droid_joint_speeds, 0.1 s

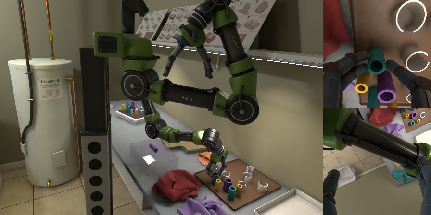R joints 29 79 128 20 115 -14, 233 -344 1479, 0 0 -100, 100 0 0, 126, tips 0 -75 146, 12 74 147, -12 74 147. L joints -47 21 85 -35 -87 -120, 494 -136 915, -1 0 -100, 96 30 -1, 29, tips 0 23 146, 12 -23 147, -12 -23 147. Torso joints 674. Base. Camera 37 -1031 1590, 15 94 -32, 99 -15 5

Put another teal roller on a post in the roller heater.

[0.00, 0.00, 0.00, 0.00, 0.00, 0.00, 0.00, 0.000, 0.000, 0.000, 0.000, 0.000, 0.000, 0.000, 0.000, 0.000, 0.00, 0.00, -0.01, 0.00, 0.01, 0.01, 0.83, 0.000, -0.012, -0.005, 0.000, 0.000, 0.000, 0.000, 0.000, 0.000, 0.000, 0.000, 0.000, 0.00]
